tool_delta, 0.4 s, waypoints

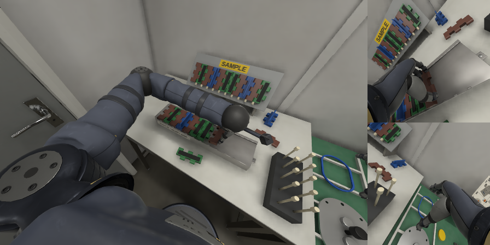R 535 380 118, 12 97 23, 46 -26 85, 96, tips 15 -12 123, 21 106 124, 4 106 125, -13 107 122, -28 104 102. L 174 445 304, -15 99 3, -54 -6 -84, 41, tips 15 -8 124, 15 -83 125, 7 -45 63, -10 -42 56, -22 -41 51. Base. Head 29 50. Camera 521, 0 76 65, 100 0 0

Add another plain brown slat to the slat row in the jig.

R500500500t500500500i500500500r500500500 L500501502500500500485t502482499i501518498m500500500r500500500l500500500 B500500500
